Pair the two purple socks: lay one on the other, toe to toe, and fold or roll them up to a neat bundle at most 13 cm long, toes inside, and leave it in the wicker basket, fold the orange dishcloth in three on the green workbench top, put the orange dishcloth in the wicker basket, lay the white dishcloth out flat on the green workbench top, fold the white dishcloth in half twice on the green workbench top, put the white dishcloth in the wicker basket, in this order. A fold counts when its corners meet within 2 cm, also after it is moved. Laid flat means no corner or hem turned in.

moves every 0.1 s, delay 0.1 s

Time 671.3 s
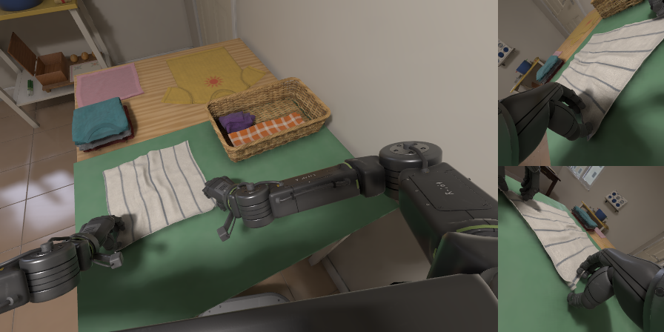C555 R478635314485598515430479568036t512515604i518564605m503564605r489564602l477566592e575582303 L420636289498600505520506402025t513477603i518439605m503439605r489441602l477438592e372557223 E492555

Rt500496501 Lr500503500l500503500
Lt500502501l500502500
Lm500501500r500502500l500502500
hold
R500500499498502498500
R500497499493506494500e487493508 Lr500501500l500501500
R499495498489509491500t501496500 L500500499
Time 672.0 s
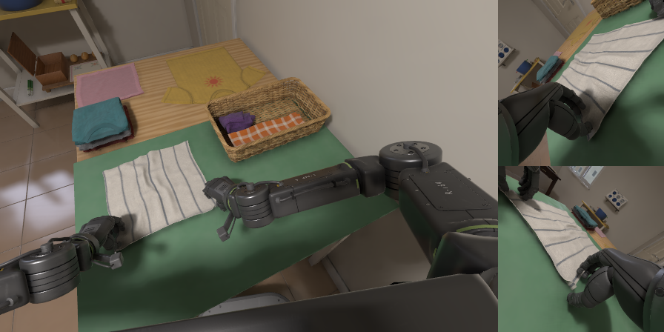C555 R478635313487598514430481569036t512515605i518564605m503564605r489564602l477566592e575582303 L420636289498600506520506402023t513477604i518439605m503442605r489445602l477443592e372557223 E492555

R498493496487511489500t501499500
R499493493487510489500t500502500e476487512
R499494490487509489500t500503500e476483513 L501501499
R500497489488508490500e478481513
R501499488489507492500e482484510
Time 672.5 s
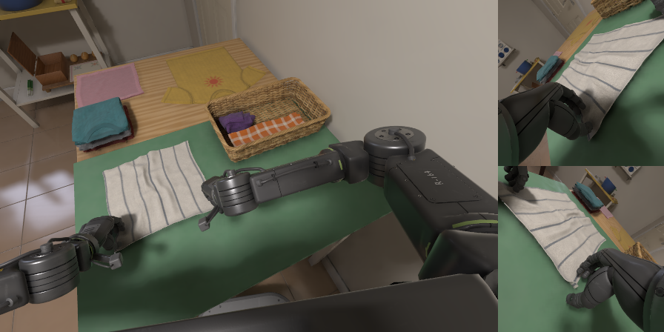C555 R478633311502600496440505580037t513514605i518564605m503564605r489564602l477566592e567578308 L419636289498600506520506402023t513477604i518439605m503442605r490446602l477444592e372557223 E492555

R503501489492505494500e487488507
R504504489e493492504
R504506491e496494503
R503508494e497495502
R502508497e498496502
